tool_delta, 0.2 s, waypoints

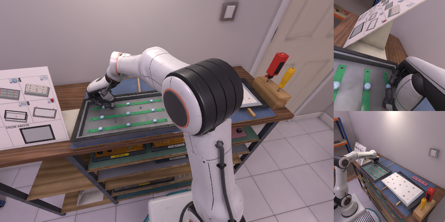R -315 524 535, -5 100 2, -94 -6 32, 1, tips 24 50 153, 26 83 154, 9 62 99, -14 58 88, -31 56 80. Base. Head -11 46. Camera 539, 0 72 70, 100 0 0

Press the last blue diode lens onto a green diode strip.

R500500508501500501505t500497501i499503501m500500499r500500499l501500500 B500500500 E502498
